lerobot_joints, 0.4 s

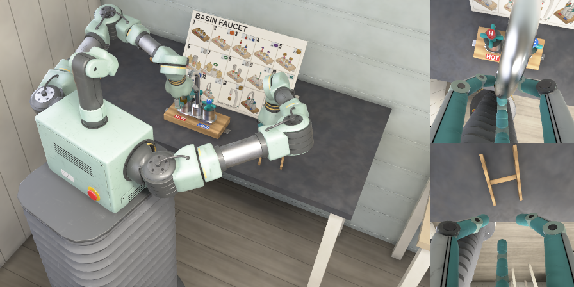R joints 105 41 -113 91 -107 92 -52, 540 -261 979, 0 0 -100, -33 -95 0, 50, tips 0 -32 146, 29 17 146, -29 17 146. L joints 104 19 -99 118 -137 112 23, 476 69 1028, 37 15 -92, 75 -63 20, 22, tips 0 20 146, 16 -11 145, -16 -9 145. Torso joints 383. Base. Camera -599 -828 2205, 58 40 -71, 60 -80 3
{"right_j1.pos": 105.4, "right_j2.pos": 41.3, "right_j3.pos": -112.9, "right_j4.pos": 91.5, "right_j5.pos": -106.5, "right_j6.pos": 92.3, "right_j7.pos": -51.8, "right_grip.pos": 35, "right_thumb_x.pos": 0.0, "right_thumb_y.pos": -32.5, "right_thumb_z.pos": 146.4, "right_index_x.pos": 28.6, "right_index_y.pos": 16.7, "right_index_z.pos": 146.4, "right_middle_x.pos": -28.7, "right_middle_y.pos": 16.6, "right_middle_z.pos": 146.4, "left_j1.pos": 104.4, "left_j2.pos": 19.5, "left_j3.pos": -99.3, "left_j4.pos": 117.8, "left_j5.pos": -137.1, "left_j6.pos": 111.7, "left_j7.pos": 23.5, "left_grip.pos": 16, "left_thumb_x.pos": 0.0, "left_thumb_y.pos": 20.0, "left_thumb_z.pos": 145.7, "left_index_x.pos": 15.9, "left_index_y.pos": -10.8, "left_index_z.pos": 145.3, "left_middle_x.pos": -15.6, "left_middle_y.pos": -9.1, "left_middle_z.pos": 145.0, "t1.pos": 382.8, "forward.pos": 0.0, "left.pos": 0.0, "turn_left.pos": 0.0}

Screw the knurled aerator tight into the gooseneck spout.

{"right_j1.pos": 105.4, "right_j2.pos": 41.2, "right_j3.pos": -112.9, "right_j4.pos": 91.6, "right_j5.pos": -106.6, "right_j6.pos": 92.3, "right_j7.pos": -51.6, "right_grip.pos": 35, "right_thumb_x.pos": 0.0, "right_thumb_y.pos": -32.7, "right_thumb_z.pos": 146.4, "right_index_x.pos": 29.0, "right_index_y.pos": 16.8, "right_index_z.pos": 146.5, "right_middle_x.pos": -28.9, "right_middle_y.pos": 16.8, "right_middle_z.pos": 146.5, "left_j1.pos": 103.1, "left_j2.pos": 10.3, "left_j3.pos": -99.5, "left_j4.pos": 99.3, "left_j5.pos": -134.7, "left_j6.pos": 129.7, "left_j7.pos": 50.7, "left_grip.pos": 6, "left_thumb_x.pos": 0.0, "left_thumb_y.pos": 18.0, "left_thumb_z.pos": 144.7, "left_index_x.pos": 14.0, "left_index_y.pos": -8.8, "left_index_z.pos": 144.4, "left_middle_x.pos": -13.5, "left_middle_y.pos": -8.2, "left_middle_z.pos": 144.0, "t1.pos": 382.9, "forward.pos": 0.3, "left.pos": 0.0, "turn_left.pos": 0.0}
